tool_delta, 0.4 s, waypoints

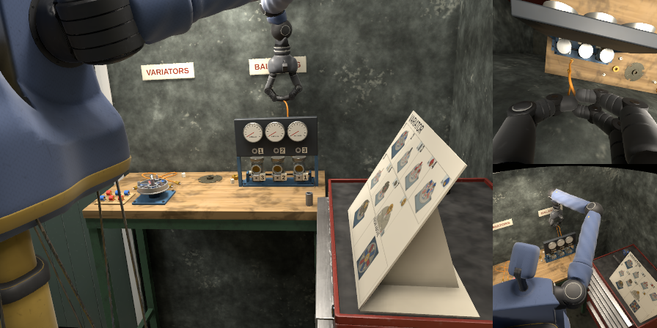R 125 278 1665, 0 100 9, -100 0 3, 0, tips 0 -7 159, 15 10 156, -15 7 162. Base. Camera 579, -2 30 95, 100 7 0

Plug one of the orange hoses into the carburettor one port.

R500500500t500522482i500492495m500477484 B500500500
